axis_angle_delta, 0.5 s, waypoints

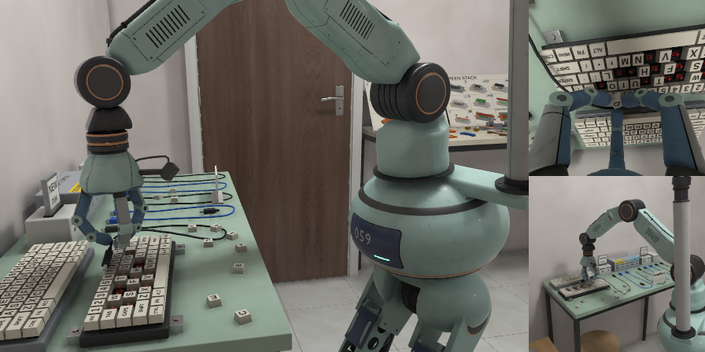R 570 -34 910, 1 0 -100, 84 55 0, 17, tips 0 -17 133, 13 8 133, -15 9 133. Base. Camera 690 659 1173, -48 -85 -23, -87 49 -2

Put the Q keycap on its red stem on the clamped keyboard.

position: 2.8 10.1 -0.1; rotation: 0.00 0.00 1.00 47.3; gripper: 0.2; thumb: 0.0 0.3 -0.1; index: -0.4 -0.3 -0.2; middle: 0.5 -0.3 -0.3
base: -0.1 0.0 0.0
